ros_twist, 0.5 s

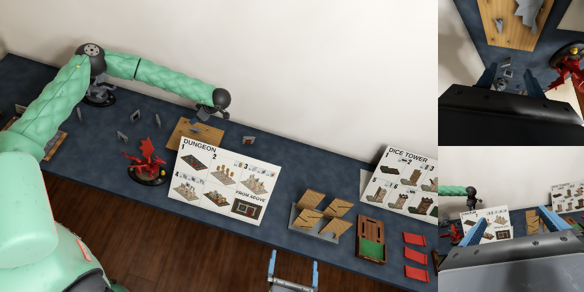R 562 -483 1220, 87 49 -7, 49 -87 4, 110. L 858 209 1006, -11 47 -87, -95 -31 -4, 58. Base. Camera 99 -442 2187, 49 32 -81, 68 -72 13

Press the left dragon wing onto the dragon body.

right_twist: {linear: {x: 0.001, y: 0.001, z: 0.000}, angular: {x: 0.00, y: 0.00, z: 0.00}}
right_gripper: {position: 0.110}
left_twist: {linear: {x: 0.033, y: -0.112, z: -0.182}, angular: {x: -0.01, y: -0.08, z: 0.49}}
left_gripper: {position: 0.058}
cmd_vel: {linear: {x: 0.000, y: 0.000}, angular: {z: 0.000}}
